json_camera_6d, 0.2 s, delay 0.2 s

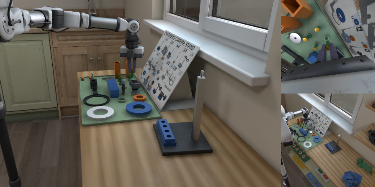R -43 -118 1334, -1 92 39, 99 7 -14, 13. Base. Camera 492, 1 -92 -39
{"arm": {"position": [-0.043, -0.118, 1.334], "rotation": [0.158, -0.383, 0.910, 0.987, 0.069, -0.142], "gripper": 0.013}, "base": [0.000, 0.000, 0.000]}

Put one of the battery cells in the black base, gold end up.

{"arm": {"position": [-0.019, -0.130, 1.244], "rotation": [0.113, -0.381, 0.918, 0.994, 0.054, -0.100], "gripper": 0.000}, "base": [0.000, 0.000, 0.000]}
